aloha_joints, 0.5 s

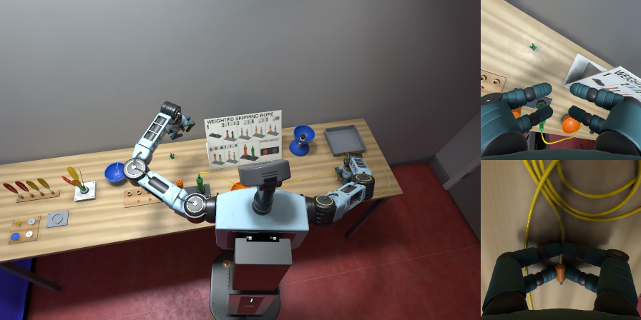R joints 64 58 -99 50 -83 56 -24, 476 -530 -7, 1 -4 -100, -96 -28 0, 0, tips 19 -5 109, 19 7 109, -19 11 108, -19 -12 108. L joints 97 65 -89 90 -88 82 -28, 552 349 302, 25 -10 -96, 57 -79 23, 21, tips 19 18 109, 19 -19 109, -19 -19 109, -19 18 109. Torso joints 766. Base. Camera -414 118 1541, 54 -4 -84, 0 -100 4
[1.700, 1.141, -1.551, 1.573, -1.529, 1.431, -0.491, 0.19, 0.019, 0.018, 0.109, 0.019, -0.019, 0.109, -0.019, -0.019, 0.109, -0.019, 0.018, 0.109, 1.110, 1.007, -1.721, 0.879, -1.450, 0.979, -0.415, 0.00, 0.019, -0.005, 0.109, 0.019, 0.007, 0.109, -0.019, 0.011, 0.108, -0.019, -0.012, 0.108, 0.766, 0.000, 0.000, 0.000]

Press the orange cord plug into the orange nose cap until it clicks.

[1.700, 1.143, -1.551, 1.575, -1.529, 1.431, -0.491, 0.19, 0.019, 0.018, 0.109, 0.019, -0.019, 0.108, -0.019, -0.019, 0.109, -0.019, 0.019, 0.109, 1.266, 1.171, -1.711, 1.126, -1.540, 1.124, -0.316, 0.00, 0.019, 0.007, 0.099, 0.019, -0.011, 0.093, -0.019, -0.004, 0.095, -0.019, 0.005, 0.095, 0.766, 0.000, 0.000, 0.000]
